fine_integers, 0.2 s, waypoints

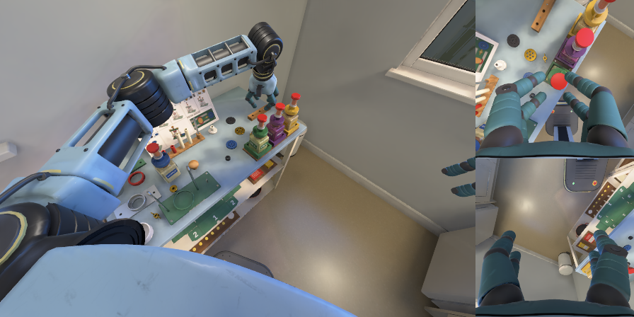R 341 -336 413, 0 0 -100, 0 100 0, 112, tips 19 -66 131, 19 66 131, -19 66 131, -19 -66 131. L 640 97 278, 35 0 -94, -1 -100 0, 27, tips 19 22 131, 19 -21 131, -19 -21 132, -19 22 131. Base. Head 18 54. Camera 122 21 632, 56 18 -81, 31 -95 0
34127,-33627,41348,-13,31383,13,11170,1857,-6591,13113,1857,6574,13120,-1857,6574,13120,-1857,-6576,13119,64026,9707,27787,30881,-131,5579,2711,1864,2184,13134,1857,-2148,13142,-1857,-2148,13153,-1857,2174,13148,0,0,0,3155,9422

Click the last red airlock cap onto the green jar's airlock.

34293,-33618,41264,-10,31397,7,11170,1857,-6583,13116,1857,6567,13123,-1857,6567,13123,-1857,-6567,13123,62424,10776,28533,30965,-133,5146,3461,1864,2581,13134,1857,-2601,13143,-1857,-2604,13152,-1857,2627,13148,18,-17,1,3162,9422
